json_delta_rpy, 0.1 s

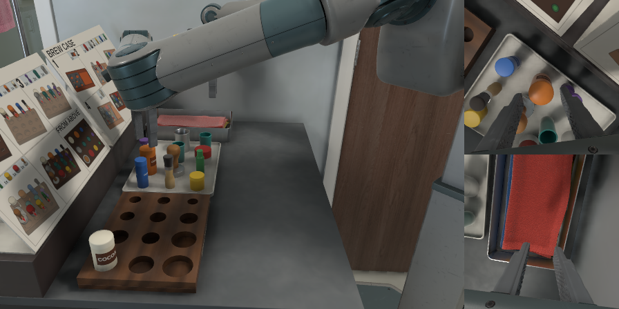R 733 103 143, 0 0 -100, 75 -66 0, 39. L 587 449 114, 0 0 -100, 100 7 0, 60. Base. Camera -319 894 571, 68 -57 -46, -64 -77 1

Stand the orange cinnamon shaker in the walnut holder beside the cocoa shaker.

{"left": {"position": {"x": -0.3, "y": -0.7, "z": -2.2}, "rotation": {"roll": 0.0, "pitch": 0.0, "yaw": 2.1}}}
